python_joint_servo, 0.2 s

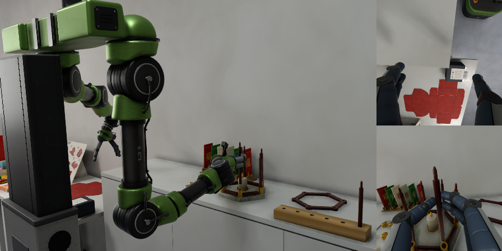R joints 5 -9 114 77 -51 20, 618 -155 178, 100 9 -1, 9 -100 -1, 6, tips 0 -13 145, 12 10 146, -12 10 146. L joints 42 73 3 154 107 138, 529 683 85, 0 0 -100, -100 0 0, 126, tips 0 75 145, 12 -74 147, -12 -74 147. Torso joints 761. Base. Camera -490 -996 509, 70 70 -14, 71 -71 -3
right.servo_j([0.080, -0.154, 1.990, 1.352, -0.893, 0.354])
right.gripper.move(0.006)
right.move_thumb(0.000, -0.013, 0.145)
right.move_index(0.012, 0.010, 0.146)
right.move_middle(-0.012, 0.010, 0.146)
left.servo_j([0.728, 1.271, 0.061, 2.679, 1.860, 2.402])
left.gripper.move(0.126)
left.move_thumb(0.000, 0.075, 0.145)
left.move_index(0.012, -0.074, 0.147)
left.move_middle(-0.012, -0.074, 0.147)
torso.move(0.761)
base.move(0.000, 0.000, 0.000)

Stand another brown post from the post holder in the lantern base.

right.servo_j([0.080, -0.159, 1.941, 1.395, -0.882, 0.286])
right.gripper.move(0.000)
right.move_thumb(0.000, 0.002, 0.138)
right.move_index(0.012, -0.003, 0.141)
right.move_middle(-0.012, -0.004, 0.140)
